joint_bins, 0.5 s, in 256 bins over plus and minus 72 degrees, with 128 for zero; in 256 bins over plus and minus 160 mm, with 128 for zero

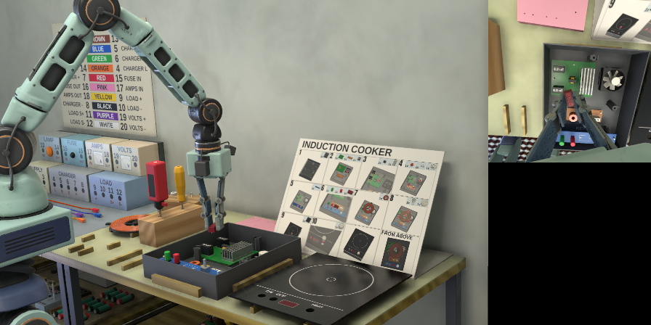R joints 37 32 12 111 -10 37 -37, 439 -204 104, 0 0 -100, 33 -94 0, 17. Torso joints 378. Base. Camera -723 -1419 613, 71 67 -21, 67 -74 -7

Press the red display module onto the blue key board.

162 119 145 148 114 120 51 17 128 128 128 128
